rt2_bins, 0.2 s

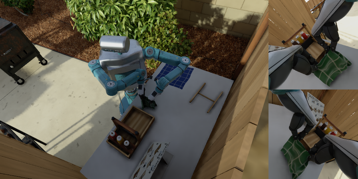R 337 107 141, 6 10 -99, 88 -47 0, 0, tips 14 37 125, 25 49 125, 9 53 124. L 398 165 141, -10 -7 -99, -50 86 -1, 0, tips 13 -40 123, 22 -50 125, 4 -52 123. Base. Camera 1103 51 1330, -59 -1 -81, 19 97 -15

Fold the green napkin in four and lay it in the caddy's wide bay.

0 147 109 123 128 128 128 255 128 128 128 128 128 128 128 128 128 147 109 123 128 128 128 255 128 128 128 128 128 128 128 128 128 128 128 128
